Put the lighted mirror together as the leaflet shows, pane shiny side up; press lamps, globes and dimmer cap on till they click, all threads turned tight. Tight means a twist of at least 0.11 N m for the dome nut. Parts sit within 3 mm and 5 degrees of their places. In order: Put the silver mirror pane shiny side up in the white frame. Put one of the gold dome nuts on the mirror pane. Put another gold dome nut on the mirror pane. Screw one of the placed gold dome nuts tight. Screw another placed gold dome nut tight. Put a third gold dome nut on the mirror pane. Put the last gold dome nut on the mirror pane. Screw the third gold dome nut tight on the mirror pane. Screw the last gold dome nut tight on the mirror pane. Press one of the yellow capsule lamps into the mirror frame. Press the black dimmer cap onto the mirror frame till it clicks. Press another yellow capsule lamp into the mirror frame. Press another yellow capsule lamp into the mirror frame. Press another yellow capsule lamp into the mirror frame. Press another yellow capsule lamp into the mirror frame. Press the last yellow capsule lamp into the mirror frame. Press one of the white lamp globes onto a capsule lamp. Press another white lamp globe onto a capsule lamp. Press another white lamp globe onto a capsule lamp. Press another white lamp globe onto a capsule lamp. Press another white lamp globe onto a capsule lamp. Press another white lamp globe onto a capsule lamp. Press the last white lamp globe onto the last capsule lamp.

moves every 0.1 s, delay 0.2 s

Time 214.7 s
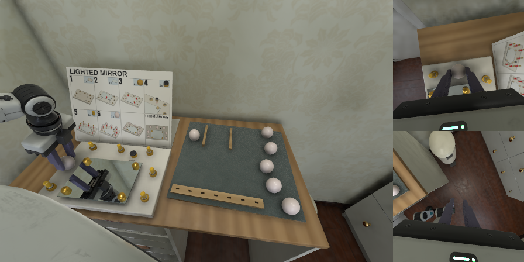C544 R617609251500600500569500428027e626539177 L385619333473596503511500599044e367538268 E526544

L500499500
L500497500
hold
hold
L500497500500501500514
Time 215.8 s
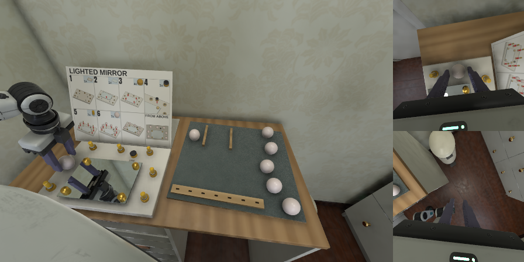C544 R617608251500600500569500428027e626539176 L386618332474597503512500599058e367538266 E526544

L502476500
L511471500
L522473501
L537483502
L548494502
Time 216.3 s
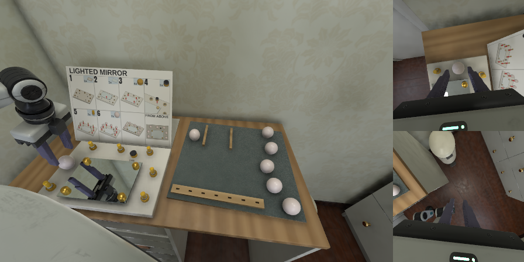C544 R617608251500600500569500428027e627539176 L391606333474597503512500599058e368539267 E526544

L553500502
L554501503
L555502503
L554502503
Re501500500 L554501504e530495543
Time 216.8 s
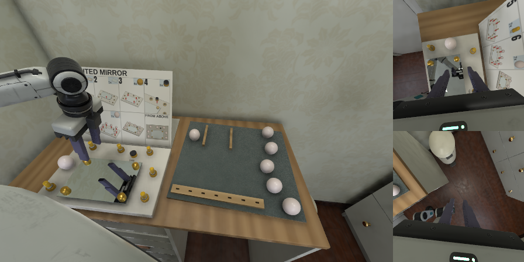C544 R617608251500600500569500428027e626539176 L419605334474596503512500599058e376537289 E526544

L554501505e534494542
L553501508e538494539
L552502511e542498537
L552501516e544500533
L551502519e546500529
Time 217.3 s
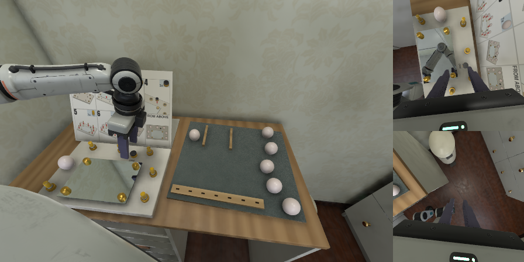C544 R617608251500600500569500428027e626540176 L446606337473596503512500599058e391535308 E526544

L549501522e546498524
L548501525
L546501529
L544502531
L540502533
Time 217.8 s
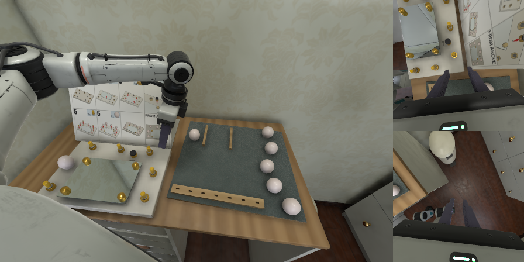C544 R617608251500600500569500428027e626539176 L476607351473596502512501599058e423535325 E526544

L536502533
L531505532
L525510529e539503500
L516516520
L508520512
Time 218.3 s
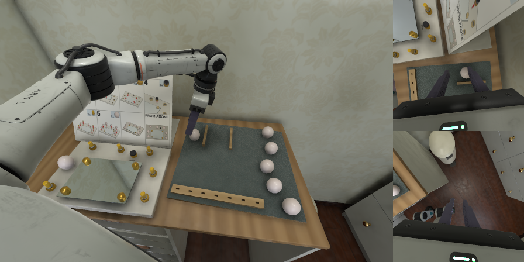C544 R617608251500600500569500428027e626539176 L495609368474596502511501599058e449537327 E526544

L502515506
hold
L500500501501500500500
hold
hold
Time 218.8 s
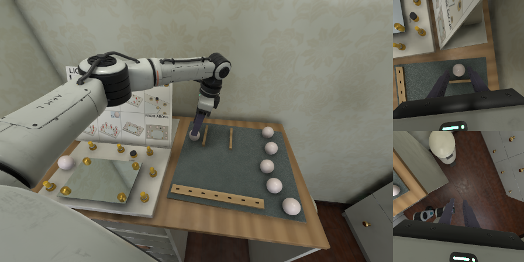C544 R617608251500600500569500428027e626540176 L498615371474596503512500599058e454540327 E526544

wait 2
L500508500
L499517500
L499520500
L500516500
L500509499
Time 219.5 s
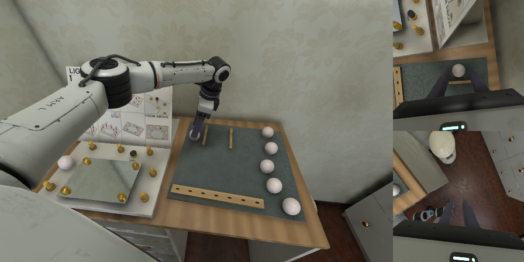C544 R617608251500600500569500428027e626540176 L498619371474596503512500599058e454542327 E526544

L500503500500499499500
hold
L500500500500500500460
L500500500500500500460
L500500500500500500460
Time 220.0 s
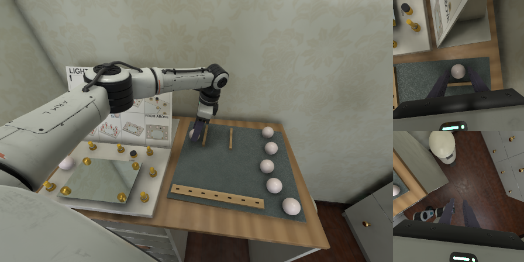C544 R617608251500600500569500428027e626540176 L498623371474597503511500599058e454544327 E526544

L500500500
hold
L500500500500500500460
L500500500500500500490
L500500500500500500490
L500500500500500500490
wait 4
L500488500
L500475500
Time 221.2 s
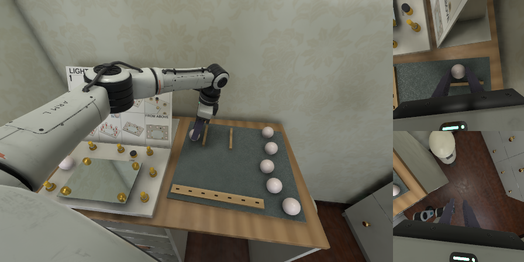C544 R617608251500600500569500428027e626540176 L498623371474597503511500599043e454544327 E526544

L499462498
Re500500499 L498457494e491476502
L491464484500497500500
L484477472500493500500
L478489462499491500500
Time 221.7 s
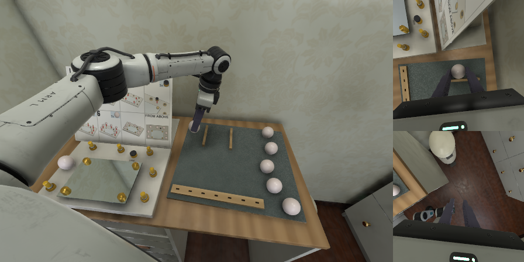C544 R617608251500600500569500428027e626540176 L497606369475597503510500599043e448535327 E526544

L475496456498490501500
L475498453498489501500e464498496
L474498452499489501500
L474498453499489500500
L474499452498489500500
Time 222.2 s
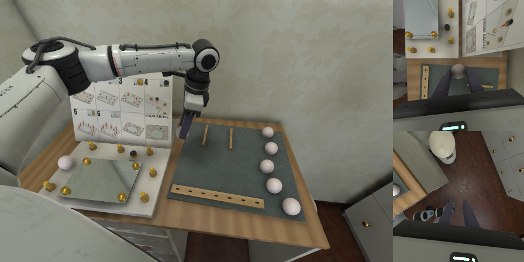C544 R617608251500600500569500428027e626540176 L484601346474597499493499600043e427533326 E526544

L474499452498489501500
L475499453499489501500e473499490
L475499453499489500500e473499488
L475499454498490500500e473501487
L478504459498491500500e478504488
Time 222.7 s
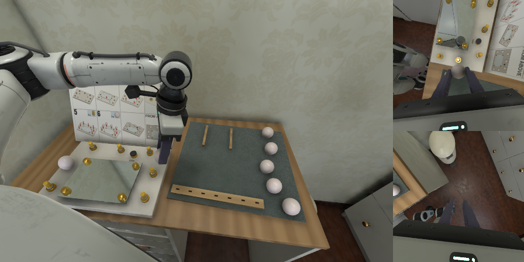C544 R617609251500600500569500428027e626540176 L471601323475597495475499597043e413534322 E526544

L483510467499491500500e484505490
L489518479e491508494
L494521490e496508497
L498514496
hold
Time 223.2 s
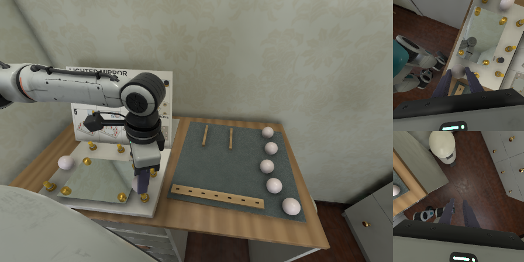C544 R617608251500600500569500428027e626540176 L461604304477597490460499592043e402536316 E526544

hold
L500500500
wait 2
L500506500500500501500
L500512501
L500516501
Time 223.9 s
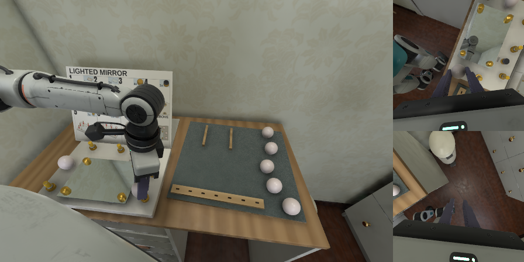C544 R617608251500600500569500428027e626540176 L460608303477597490460500592043e402538316 E526544

L500518500500500500500
L500518499
L500516500
L500513501
L500509500
